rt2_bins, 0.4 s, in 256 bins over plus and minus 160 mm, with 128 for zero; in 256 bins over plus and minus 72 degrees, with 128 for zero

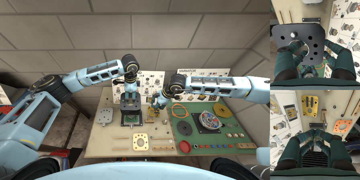R 413 -130 1020, 8 25 -97, -100 -1 -8, 0, tips 19 -6 130, 19 7 130, -19 11 131, -19 -11 132. L 443 24 1072, -5 2 -100, 100 -1 -5, 43, tips 19 28 130, 19 -31 131, -19 -30 131, -19 29 130. Base. Head 0 52. Camera 132 -1 1527, 62 0 -79, 0 -100 0

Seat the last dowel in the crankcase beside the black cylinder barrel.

0 128 128 128 128 128 128 255 128 128 128 128 128 128 128 128 128 128 128 128 128 128 89 128 128 128 191 128 128 128 128 128 128 128 128 128 128 128 128 128 128 128 128 128
